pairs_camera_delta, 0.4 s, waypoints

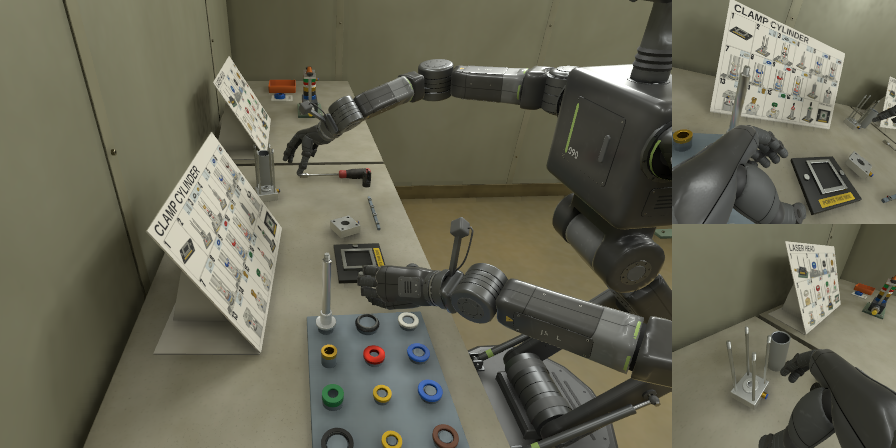R -118 -168 1225, -44 84 32, -43 -51 75, 77, tips 15 1 125, 24 93 126, 6 92 125, -10 40 66, -21 39 60. L 101 95 854, -8 1 100, 100 -3 8, 60, tips 15 -9 125, 21 -84 125, 4 -84 125, -12 -85 122, -27 -87 109. Base. Camera 614, 2 -85 -53

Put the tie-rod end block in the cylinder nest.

R: position x=-60 y=+34 z=+45 rotation rx=-2.8 ry=+5.3 rz=+5.6 grip=-9 thumb thumb_x=+0 thumb_y=+1 thumb_z=+0 index index_x=+0 index_y=-2 index_z=+0 middle middle_x=+0 middle_y=+0 middle_z=+0 ring ring_x=+0 ring_y=+0 ring_z=+1 little little_x=+0 little_y=+0 little_z=+0 | L: position x=+0 y=+0 z=+0 rotation rx=+0.0 ry=+0.1 rz=+0.0 grip=-1 thumb thumb_x=+0 thumb_y=+0 thumb_z=+0 index index_x=+0 index_y=+0 index_z=+0 middle middle_x=+0 middle_y=+0 middle_z=+0 ring ring_x=+0 ring_y=+0 ring_z=+0 | base forward=+0 left=+0 turn_left=+0.0
